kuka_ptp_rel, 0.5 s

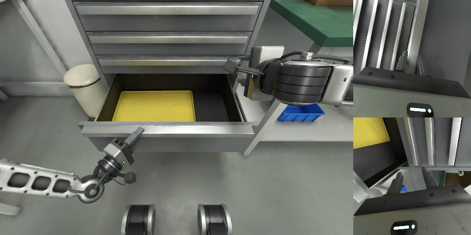R joints 92 58 -100 134 22 -75 -1, 497 -191 370, 89 0 -46, 46 0 89, 51. L joints 57 50 -124 109 -77 -65 47, 411 122 176, 85 -53 0, 0 0 -100, 24. Torso joints 112. Base. Head 0 50. Camera 117 0 615, 64 0 -77, 0 -100 0

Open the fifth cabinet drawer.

R: PTP_REL {A1 0.12, A2 -0.01, A3 0.07, A4 -0.01, A5 0.20, A6 -0.01, A7 -0.09}
L: PTP_REL {A1 -3.91, A2 1.81, A3 2.73, A4 1.82, A5 -2.11, A6 0.43, A7 -1.93}
L: GRIP(19.9)
SET_torso({t1 -0.9})
